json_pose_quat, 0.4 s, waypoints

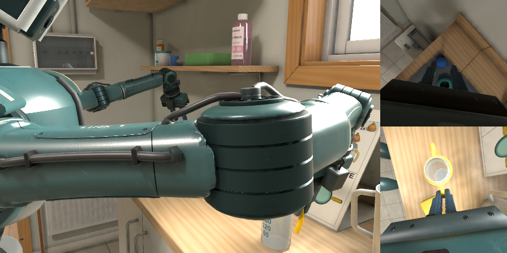R 550 -105 987, -9 33 -94, 96 29 1, 9. L 479 707 1024, 32 35 -88, 74 -67 1, 36. Base. Camera 230 -571 1244, 22 96 -19, 97 -22 0
{"right": {"position": [0.550, -0.105, 0.987], "rotation": [0.134, -0.587, -0.792, -0.107], "gripper": 0.009}, "left": {"position": [0.479, 0.707, 1.024], "rotation": [0.095, -0.886, -0.396, -0.223], "gripper": 0.036}, "base": [0.000, 0.000, 0.000]}

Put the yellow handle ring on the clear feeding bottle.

{"right": {"position": [0.550, -0.105, 0.981], "rotation": [0.140, -0.587, -0.791, -0.105], "gripper": 0.000}, "left": {"rotation": [0.095, -0.886, -0.396, -0.222]}}
